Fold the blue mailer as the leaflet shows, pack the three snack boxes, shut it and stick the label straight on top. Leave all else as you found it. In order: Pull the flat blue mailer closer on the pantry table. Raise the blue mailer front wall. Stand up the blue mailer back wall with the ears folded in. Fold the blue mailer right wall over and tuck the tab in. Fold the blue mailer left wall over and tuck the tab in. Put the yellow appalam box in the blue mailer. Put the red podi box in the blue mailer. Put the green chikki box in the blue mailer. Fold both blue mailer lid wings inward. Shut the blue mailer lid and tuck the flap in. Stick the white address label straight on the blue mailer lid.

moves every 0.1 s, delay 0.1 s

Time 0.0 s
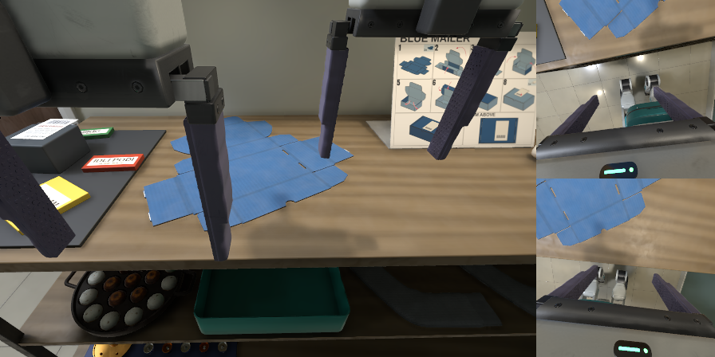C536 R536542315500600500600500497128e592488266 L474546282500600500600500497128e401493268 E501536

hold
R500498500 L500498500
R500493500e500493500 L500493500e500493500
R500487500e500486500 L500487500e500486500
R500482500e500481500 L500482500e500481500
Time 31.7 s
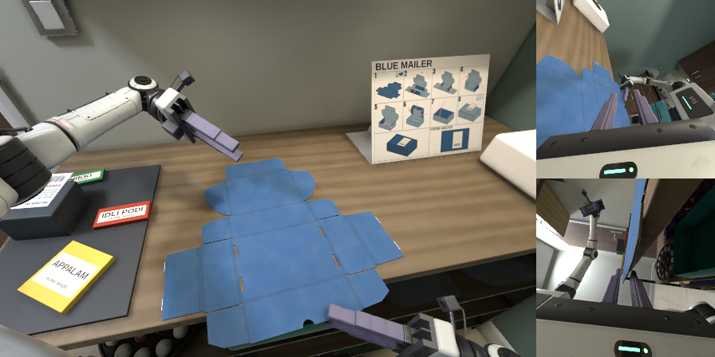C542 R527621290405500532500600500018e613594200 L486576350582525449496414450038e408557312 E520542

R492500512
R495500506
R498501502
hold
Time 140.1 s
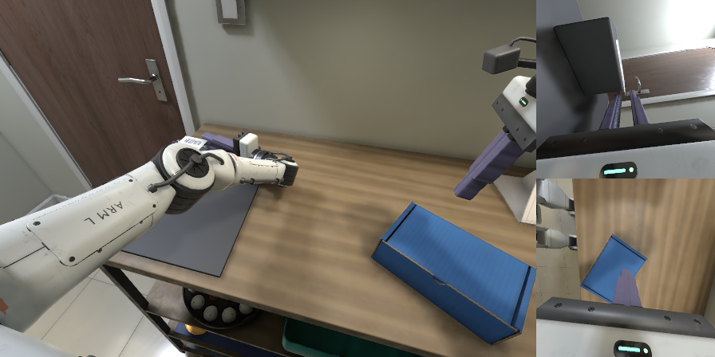C542 R584577321492600503536500593000e612512247 L453600401416500555500400500020e467562315 E520542

L494500503
L498500501500500500497
hold
hold
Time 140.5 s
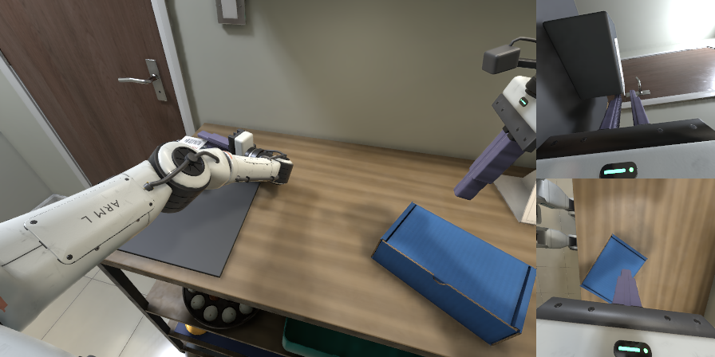C542 R584577321492600503536500593000e612512247 L451600402416500555500400500017e466562315 E520542

L500500500500500500483
hold
hold
hold
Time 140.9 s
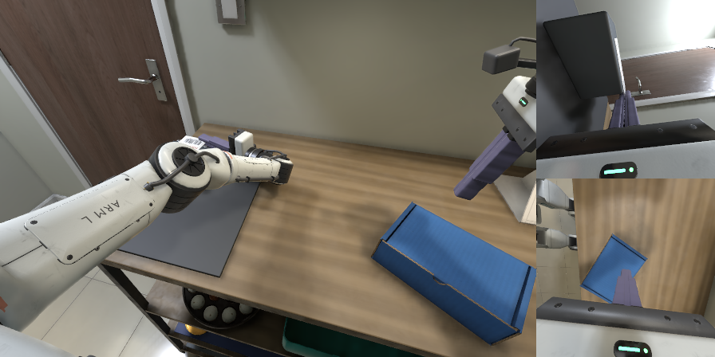C542 R584577321492600503536500593000e612512247 L451600402416500555500400500000e466562315 E520542

hold
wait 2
L500495500
L500489500
L500482500
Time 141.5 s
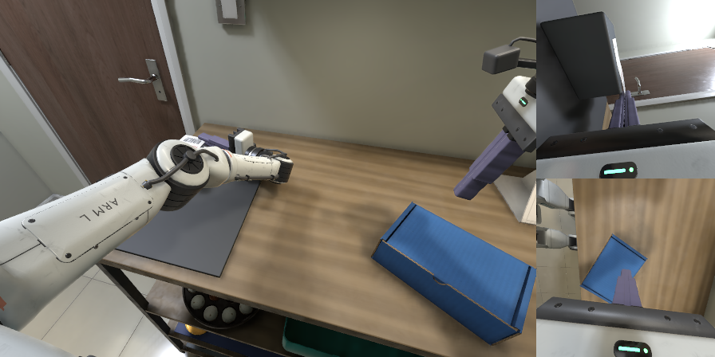C542 R584577321492600503536500593000e612512247 L451599402416500554500400500000e466562316 E520542

L501477501
L500470500
L500466500
L499469500
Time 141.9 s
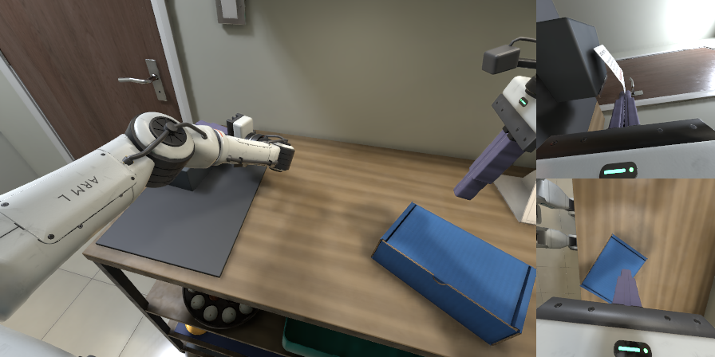C542 R584577321492600503536500593000e612512247 L451585402416500555500400500000e460550320 E520542

L500477500
L500488500
hold
hold
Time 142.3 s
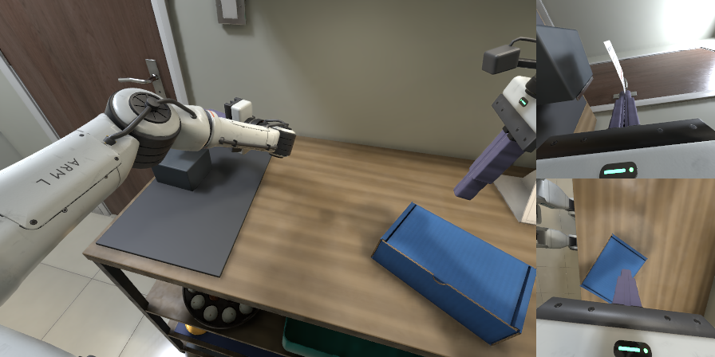C542 R584577321492600503536500593000e612512247 L452579402416500555500400500000e458545321 E520542

L500500500 B500500499
B500500492
B500500478
L502499500 B501500462
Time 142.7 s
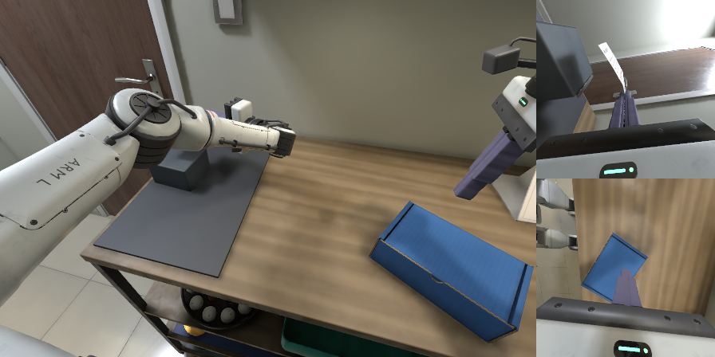C542 R584577321492600503536500593000e613512247 L452579402416500555500400500000e458545320 E520542

R502500499 B501500449
L502500500 B501500440
B502500433
R500500499 L501500500 B502500431
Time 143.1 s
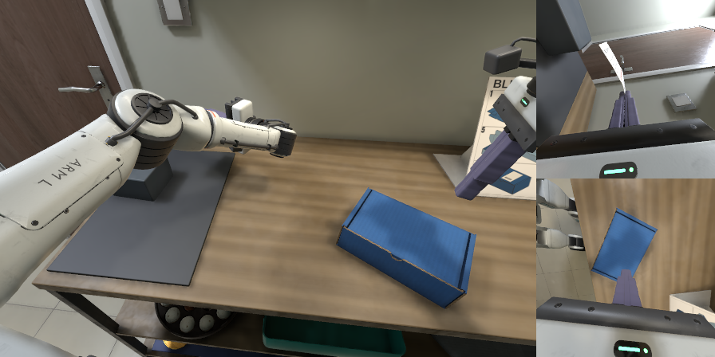C542 R584577320492600504536500593000e613512247 L452579402416500554500400500000e459546320 E520542

B501500432
B501500437
B501500446
B501500458
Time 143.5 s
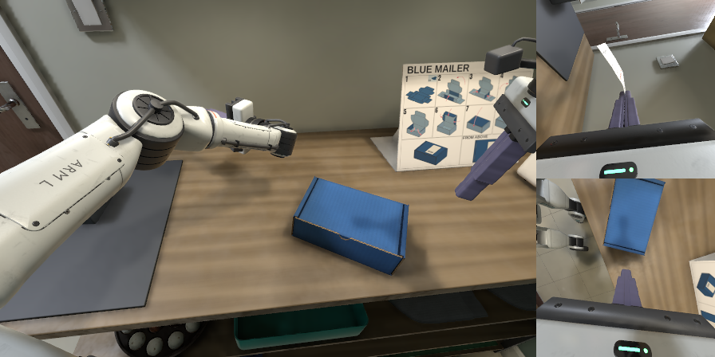C542 R584577320492600504536500593000e612512249 L452579402416500554500400500000e457546320 E520542

R499500501 L498501500 B501500472
B500500487
R498500501 L497500500
hold
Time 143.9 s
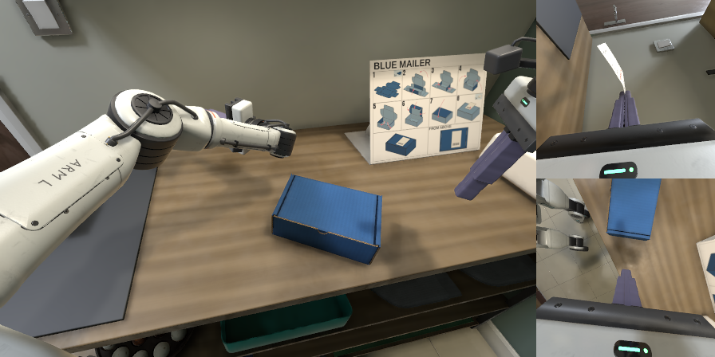C542 R584577321492600504536500593000e612512247 L451579402416500554500400500000e458545320 E520542

hold
hold
L512500510500507500500
L524500520500515500500
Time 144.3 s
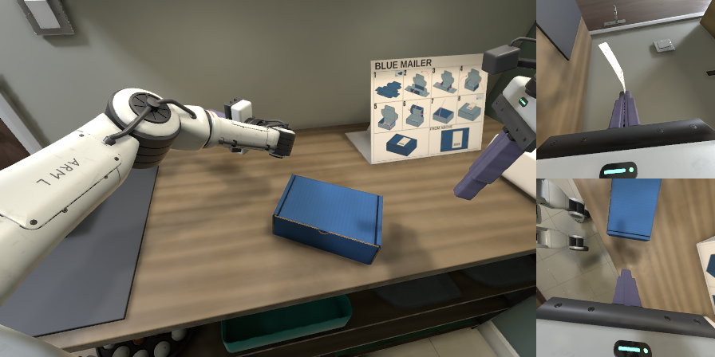C542 R584577321492600503536500593000e612512247 L453579404419500558500400500000e458545320 E520542

L536501526500521500500
L545501529500526500500
L551502527499528500500
L553501522499528500500e489495502
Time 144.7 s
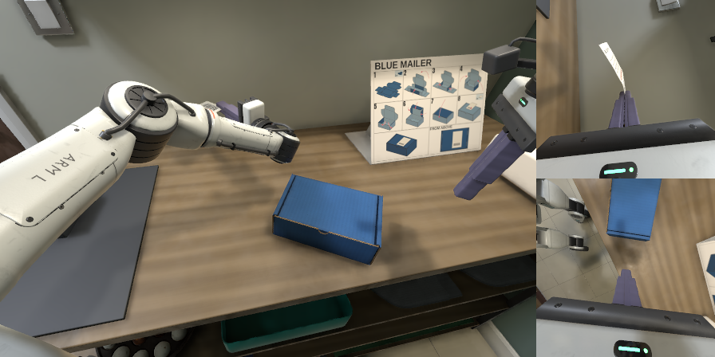C542 R584577321492600503536500593000e612512247 L469579414440500580500400500000e457543321 E520542

L556501516500529500500
L559502510500529500500
L561501504500528500500e491496501
L562502498500528500500e489500501
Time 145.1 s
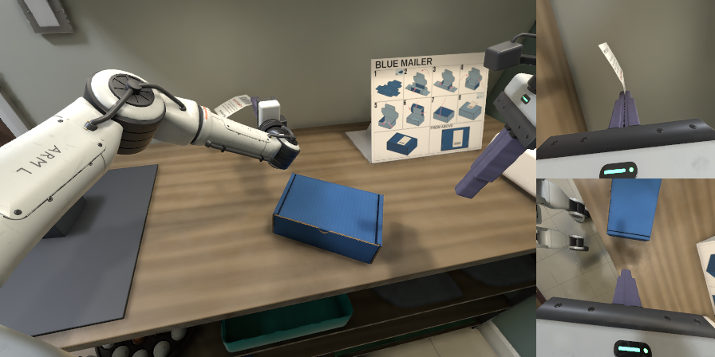C542 R584577321492600503536500593000e612512247 L498580420484500599501400500000e453540321 E520542

L560503493500529500500
L559504489500529501500e488502502
L557502484500528500500e488504502
L554502480500528500500
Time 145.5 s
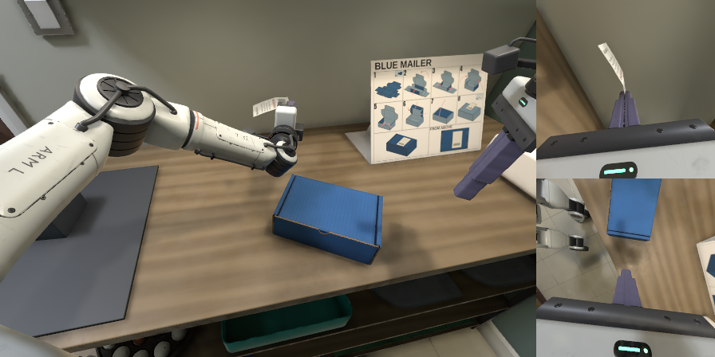C542 R584577321492600503536500593000e612512247 L521581416522500598501400500000e450541322 E520542

Re500500500 L554503474500529500500e489506501
L551503468500529500500e487511500
L545504461500528500500
L537503457500528500500
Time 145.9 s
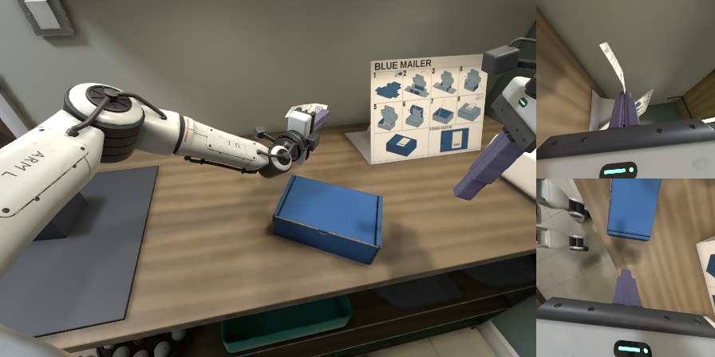C542 R584577321492600503536500593000e612512247 L544582404560500580501400499000e445544322 E520542

L526503454500528500500
L515503453500528500500
L509504451501527500500e482502499
L507504450501527500500e493492500
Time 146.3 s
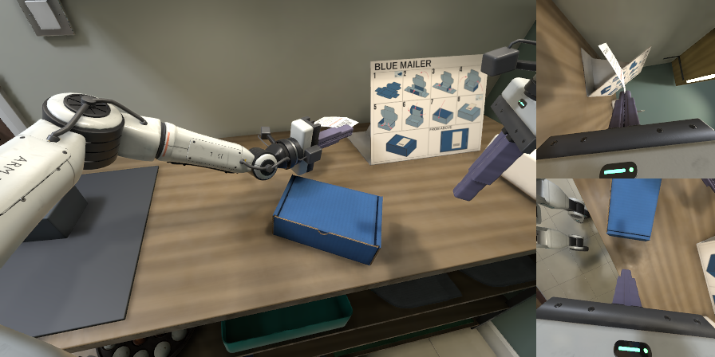C542 R584577321492600503536500593000e613512247 L555584381590500544501400498000e436547322 E520542

L507504448500528499500e501488500
Re500501500 L506504446499528500500e504493501
Re500500500 L501504447500528500500e504499500
R499500500e500499500 L495504451500528500500e505501500
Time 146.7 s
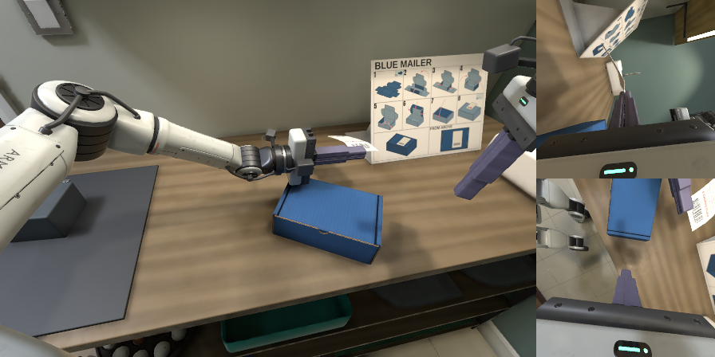C542 R584577321492600503536500593000e612512247 L557585360599500510501400498000e436543322 E520542

R495502505 L485506452500527500500
R489504511 L474506452500527500500
R482505517 L465504454500526500500
R477506522 L459506457500524499500
